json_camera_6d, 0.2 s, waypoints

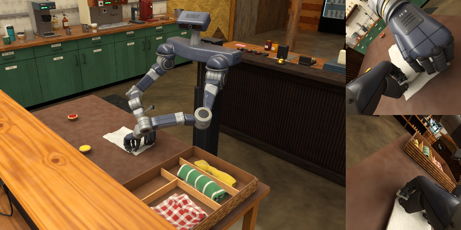R -135 157 1824, -3 91 42, 67 32 -66, 1, tips 16 41 122, 21 57 124, 4 57 124, -13 55 122, -27 55 109. L -216 193 1751, -4 90 44, 67 35 -65, 0, tips 16 -39 123, 21 -55 125, 4 -54 125, -13 -51 122, -28 -52 109. Base. Camera 964, 0 -90 -44
{"right": {"position": [-0.135, 0.157, 1.824], "rotation": [0.738, -0.263, 0.621, 0.674, 0.325, -0.663], "gripper": 0.001, "thumb": [0.016, 0.041, 0.122], "index": [0.021, 0.057, 0.124], "middle": [0.004, 0.057, 0.124], "ring": [-0.013, 0.055, 0.122], "little": [-0.027, 0.055, 0.109]}, "left": {"position": [-0.216, 0.193, 1.751], "rotation": [0.738, -0.267, 0.619, 0.673, 0.348, -0.652], "gripper": 0.000, "thumb": [0.016, -0.039, 0.123], "index": [0.021, -0.055, 0.125], "middle": [0.004, -0.054, 0.125], "ring": [-0.013, -0.051, 0.122], "little": [-0.028, -0.052, 0.109]}, "base": [0.000, 0.000, 0.000]}

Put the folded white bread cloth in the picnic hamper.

{"right": {"position": [-0.135, 0.158, 1.825], "rotation": [0.738, -0.263, 0.622, 0.674, 0.327, -0.662], "gripper": 0.000, "thumb": [0.018, 0.062, 0.112], "index": [0.020, 0.044, 0.119], "middle": [0.005, 0.051, 0.122], "ring": [-0.013, 0.053, 0.121], "little": [-0.028, 0.055, 0.109]}, "left": {"position": [-0.216, 0.195, 1.752], "rotation": [0.739, -0.267, 0.618, 0.673, 0.346, -0.654], "gripper": 0.000, "thumb": [0.018, -0.062, 0.113], "index": [0.020, -0.040, 0.119], "middle": [0.005, -0.047, 0.122], "ring": [-0.013, -0.049, 0.122], "little": [-0.028, -0.052, 0.109]}, "base": [0.000, 0.000, 0.000]}
